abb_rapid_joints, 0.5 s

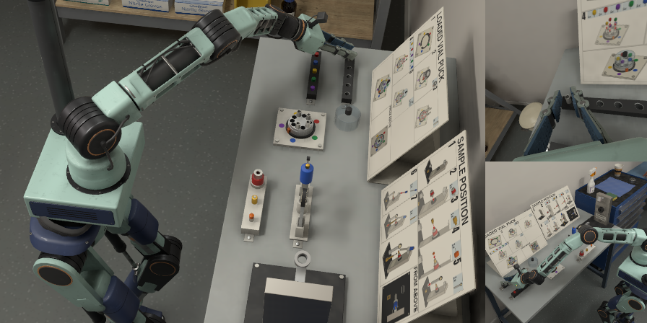R joints -45 73 27 58 71 -44 108, 600 624 59, 80 28 -53, 33 -95 0, 23. Torso joints 381. Base. Camera 492 -1057 1536, -7 63 -77, 99 13 2
MoveAbsJ [-45.0,72.9,26.9,57.9,71.2,-44.4,108.2], vmax, fine, tool0;
g_MoveTo 23.2;
Set_torso [381.4];
Set_base [0.0,0.0,0.0];

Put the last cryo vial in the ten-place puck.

MoveAbsJ [-45.1,73.6,26.5,57.7,69.9,-43.9,109.5], vmax, fine, tool0;
Set_base [0.0,-0.1,0.0];
